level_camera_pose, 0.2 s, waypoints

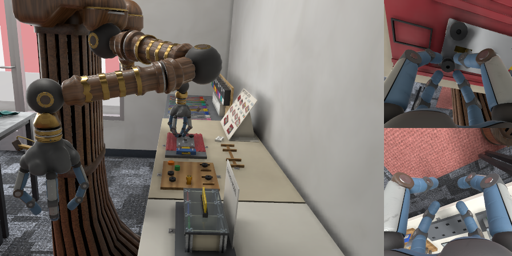R -326 445 729, 0 100 0, 93 0 37, 60, tips 0 -40 179, 40 0 179, 0 40 179, -40 0 179. L -43 585 1815, -1 100 -1, 88 1 -48, 38, tips 0 29 179, 29 0 179, 0 -29 179, -29 0 179. Base. Camera 644, 2 29 96, 100 -5 0
R419611432500600500593500537060t500500500i500500500m500500500r500500500 L489646704499600499588501452038t500500500i500500500m500500500r500500500 B500500500

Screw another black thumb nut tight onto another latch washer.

Ri500500501m500500501r500500501 L489646704499600500600501492039
